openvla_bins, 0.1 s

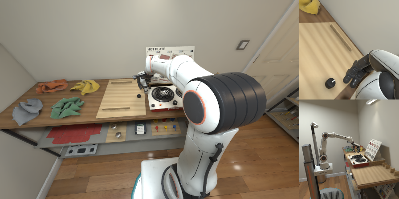R -48 -82 797, 4 71 71, -45 -62 64, 43, tips 21 34 177, 34 99 178, 9 99 178, -14 57 93, -30 55 85. Base. Head -5 45. Camera 621, 0 -71 -71

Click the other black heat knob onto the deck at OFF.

121 131 136 128 115 116 82 128 128 128 128 128 128 128 128 128 128 128 128 128 128 128 128 128 128 128 128
